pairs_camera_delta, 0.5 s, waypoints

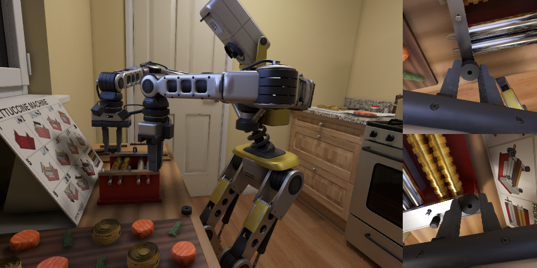R -287 45 784, -5 97 22, -99 -2 -12, 27. L -124 82 656, -5 97 22, 23 -20 95, 26. Base. Camera 341, 5 -97 -22

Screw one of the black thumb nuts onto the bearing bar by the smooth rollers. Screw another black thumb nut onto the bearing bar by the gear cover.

R: position x=+0 y=+1 z=+0 rotation rx=+2.6 ry=-49.3 rz=-11.1 grip=+15 | L: position x=+0 y=+1 z=-1 rotation rx=+2.4 ry=-48.8 rz=-10.9 grip=+15 | base forward=+0 left=+0 turn_left=+0.0
